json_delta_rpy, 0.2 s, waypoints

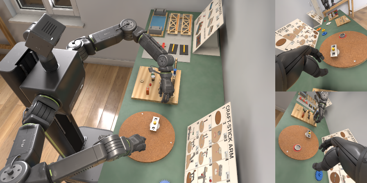R 479 -241 198, 0 0 -100, 56 83 0, 47, tips 13 10 104, 20 69 106, 5 69 105, -9 34 55, -18 33 50. L 549 112 100, -17 -14 -97, -45 89 -5, 29, tips 12 -19 105, 20 -61 105, 5 -60 105, -9 -34 55, -18 -33 49. Base. Camera 604 -599 1014, -16 62 -77, 98 20 -5

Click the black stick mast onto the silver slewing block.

{"right": {"position": {"x": 0.0, "y": 0.0, "z": -0.3}, "rotation": {"roll": -0.1, "pitch": 0.0, "yaw": 0.0}, "thumb": {"thumb_x": -0.1, "thumb_y": 0.1, "thumb_z": 0.0}, "index": {"index_x": 0.0, "index_y": 0.2, "index_z": 0.0}, "ring": {"ring_x": -0.1, "ring_y": 0.1, "ring_z": -0.4}, "little": {"little_x": 0.2, "little_y": 0.0, "little_z": 0.0}}, "left": {"position": {"x": 10.1, "y": 56.7, "z": 17.7}, "rotation": {"roll": -2.3, "pitch": 5.8, "yaw": 11.4}, "grip": 0.37, "thumb": {"thumb_x": 0.0, "thumb_y": -0.1, "thumb_z": 0.0}, "index": {"index_x": -0.1, "index_y": -0.4, "index_z": 0.5}, "middle": {"middle_x": 0.8, "middle_y": -0.5, "middle_z": 0.0}, "ring": {"ring_x": 0.0, "ring_y": 0.0, "ring_z": -0.6}, "little": {"little_x": 0.2, "little_y": 0.0, "little_z": 0.1}}, "base": {"forward": 0.0, "left": -0.1, "turn_left": 0.0}}
